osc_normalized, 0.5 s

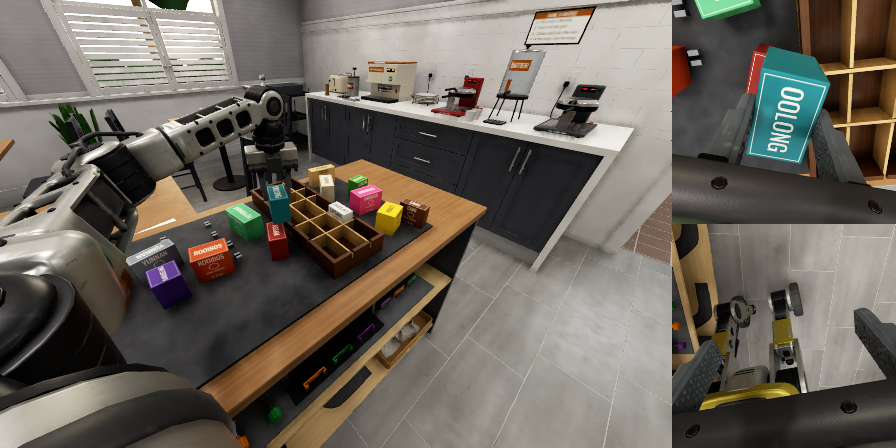R 291 -179 266, 0 0 -100, 0 -100 0, 110. L 466 487 179, 2 4 -100, 82 -57 -1, 46. Base. Head 35 35. Camera 112 51 470, 66 47 -58, 58 -81 0

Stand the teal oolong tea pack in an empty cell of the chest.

[0.000, 0.000, 0.000, 0.000, 0.000, 0.000, -1.00, 0.244, -0.321, -0.043, 0.026, -0.028, 0.484, 0.20, 0.000, 0.000, 0.000, 0.000, 0.000]
